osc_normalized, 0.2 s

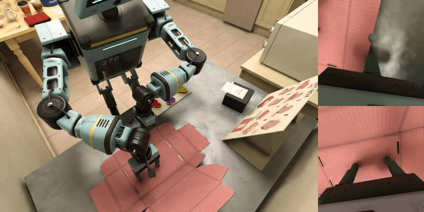R 651 -147 816, 15 2 -99, 12 -99 0, 80. L 477 -74 817, 12 -16 -98, -99 -9 -11, 0. Base. Camera 913 -232 1555, -55 31 -77, 52 85 -3

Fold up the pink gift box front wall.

[0.000, 0.000, 0.000, 0.000, 0.000, 0.000, -0.45, 0.040, 0.006, 0.092, 0.016, -0.154, 0.009, 0.92, 0.000, 0.000, 0.000]
